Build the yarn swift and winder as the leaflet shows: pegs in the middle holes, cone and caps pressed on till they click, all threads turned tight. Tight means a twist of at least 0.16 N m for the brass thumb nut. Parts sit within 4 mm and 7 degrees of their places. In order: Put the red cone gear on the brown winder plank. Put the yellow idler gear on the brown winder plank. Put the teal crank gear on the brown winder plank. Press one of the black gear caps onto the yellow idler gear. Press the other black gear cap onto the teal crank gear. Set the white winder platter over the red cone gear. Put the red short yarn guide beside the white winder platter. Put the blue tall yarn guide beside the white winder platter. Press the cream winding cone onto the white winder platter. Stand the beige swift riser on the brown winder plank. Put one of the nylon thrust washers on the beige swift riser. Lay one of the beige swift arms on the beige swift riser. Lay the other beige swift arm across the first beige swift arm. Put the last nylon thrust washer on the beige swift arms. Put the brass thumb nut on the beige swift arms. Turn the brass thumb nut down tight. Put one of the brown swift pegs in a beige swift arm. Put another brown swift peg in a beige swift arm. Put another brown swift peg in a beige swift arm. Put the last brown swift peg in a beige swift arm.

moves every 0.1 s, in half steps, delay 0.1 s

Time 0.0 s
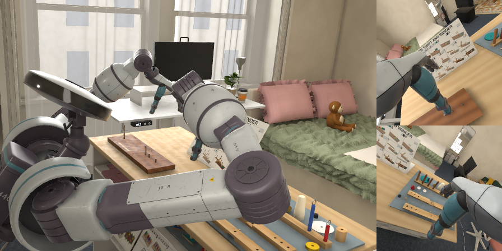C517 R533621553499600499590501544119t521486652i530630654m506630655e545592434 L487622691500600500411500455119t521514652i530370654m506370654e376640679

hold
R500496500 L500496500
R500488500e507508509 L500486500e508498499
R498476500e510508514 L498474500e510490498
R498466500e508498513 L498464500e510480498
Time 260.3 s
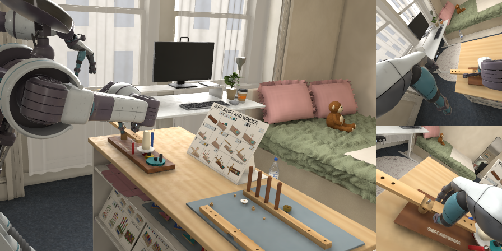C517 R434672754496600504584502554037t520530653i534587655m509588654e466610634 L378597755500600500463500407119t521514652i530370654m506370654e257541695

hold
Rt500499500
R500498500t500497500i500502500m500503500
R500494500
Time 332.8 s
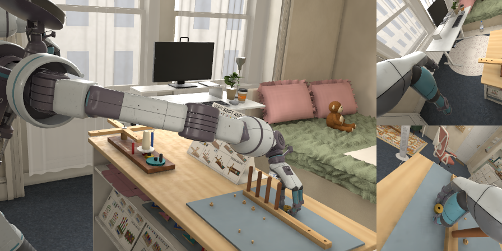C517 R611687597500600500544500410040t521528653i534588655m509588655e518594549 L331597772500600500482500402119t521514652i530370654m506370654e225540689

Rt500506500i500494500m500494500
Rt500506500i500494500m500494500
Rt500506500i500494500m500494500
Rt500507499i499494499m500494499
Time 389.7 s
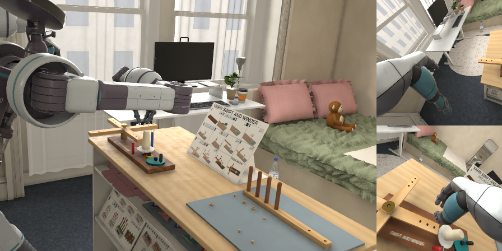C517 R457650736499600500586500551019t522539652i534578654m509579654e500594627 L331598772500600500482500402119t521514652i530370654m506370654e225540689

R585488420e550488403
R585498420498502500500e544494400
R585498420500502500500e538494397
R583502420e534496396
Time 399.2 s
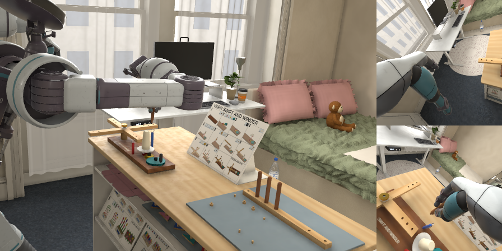C517 R465636735499600499560501580004t522546653i534570654m509572655e509584611 L331597772500600500482500402119t521514652i530370654m506370654e225540689

R419520580502490500500e450512587
R419516580502490500500e446510585
R419516580502490500500e442510584
R419516580502490500500e439510582
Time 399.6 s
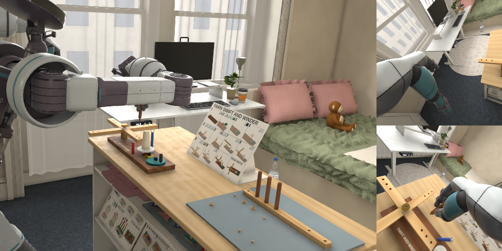C517 R448639752498600499554502584004t522546653i534570654m509572655e498586630 L331597772500600500482500402119t521514652i530370654m506370654e225540689

R418518582502490498500e433510579
R420516583502490498500e430510574
R419518580502490500500e426510571
R421520579502490500500e425512567
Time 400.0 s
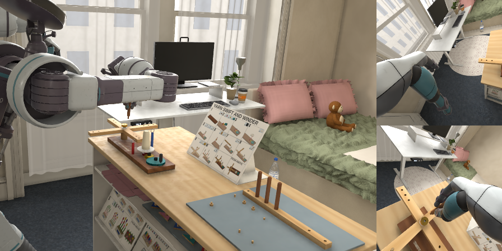C517 R430643769499600499548502588004t522546653i534570654m509572655e484587647 L331597772500600500482500402119t521514652i530370654m506370654e225540689

R423516575504492501500e423510563
R433516568504492501500i499496499m499493497e427510553
R442514560502492500500e432508544
R454512546502494498500e446506534
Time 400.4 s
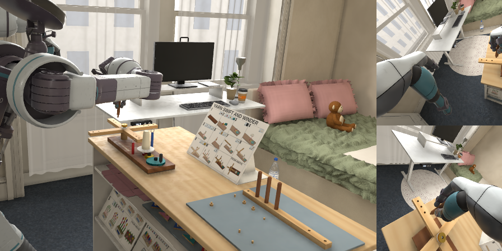C517 R415646785498600499542502591004t522546653i534570654m509572655e467589661 L331597772500600500482500402119t521514652i530370654m506370654e225540689

R466510533
R480512521504498501500
R490514513
R497518506
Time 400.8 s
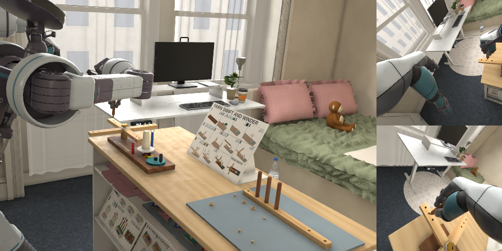C517 R408648791499600499540501592004t522546653i534570654m508572655e457591667 L331597772500600500482500402119t521514652i530370654m506370654e225540689

R498516502
R500510500
R500504500
hold
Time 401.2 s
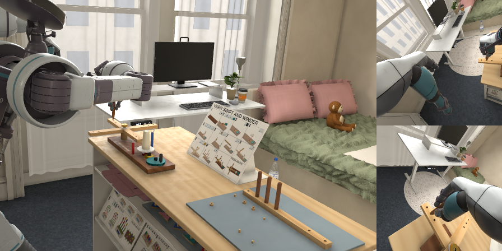C517 R408652792498600500540501592004t522546653i534570654m508572655e456593667 L331597772500600500482500402119t521514652i530370654m506370654e225540689

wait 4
R500502500
R502504502500500498500
R501506504
R501504504501500496500
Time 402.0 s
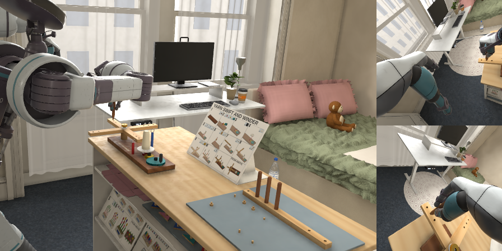C517 R408652792499600500540500592004t522546653i534570654m508572655e456593667 L331597772500600500482500402119t521514652i530370654m506370654e225540689

R500506502
R500506502
R500508500
R502508500
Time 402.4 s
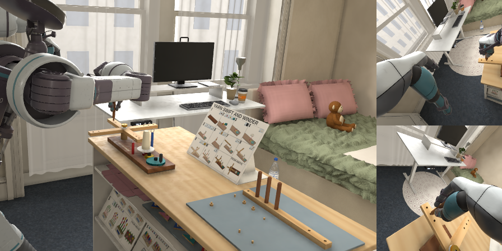C517 R408653792501600500540499592004t522546653i534570654m508572655e455594667 L331597772500600500482500402119t521514652i530370654m506370654e225540689

R502510500
R502512500
R500512500
R500510500
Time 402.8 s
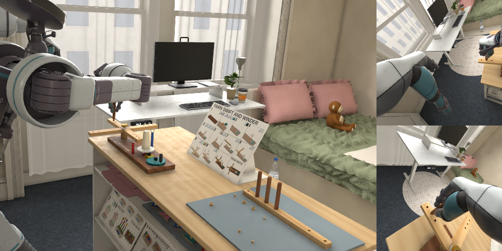C517 R408655792501600501540499592004t522546653i534570654m508572655e455595667 L331597772500600500482500402119t521514652i530370654m506370654e225540689

R500510500
R500510500
R500508498
hold
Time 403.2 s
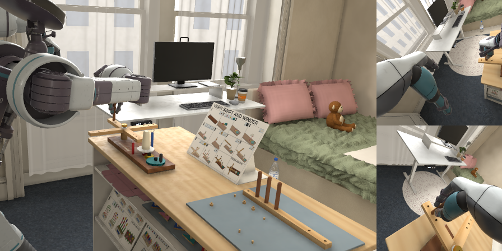C517 R408658792501600500540499592004t522546653i534570654m508572655e455596667 L331597772500600500482500402119t521514652i530370654m506370654e225540689

hold
hold
Rt500504499i499498499m500497498
Rt500501500i500499500m500499500
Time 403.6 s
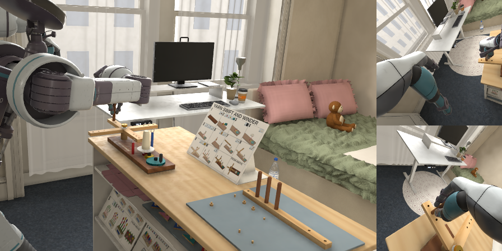C517 R408658792501600501540499592004t522546653i534570654m508572655e455596667 L331597772500600500482500402119t521514652i530370654m506370654e225540689

Rt500499500i500501500m500501500
Ri500501500m500501500
Rt500499500i500501500m500501500
Ri500502500m500501500
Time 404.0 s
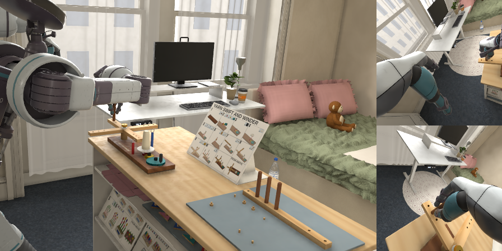C517 R408658792501600501540499592007t522544653i534571655m508573655e455596667 L331597772500600500482500402119t521514652i530370654m506370654e225540689

Rt500498500i500502500m500502500
Ri500502500m500502500
hold
Rm500499500
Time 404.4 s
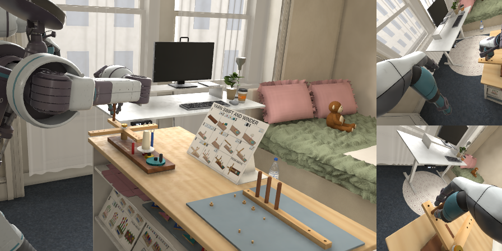C517 R408658792501600501540499592011t521542653i534574655m508575655e455596667 L331597772500600500482500402119t521514652i530370654m506370654e225540689

hold
hold
R500490500t500496500i500503500m501503500e502488502
R500476500t500493500i500506500m501506500e502480502
R500452502t500494500e504472501
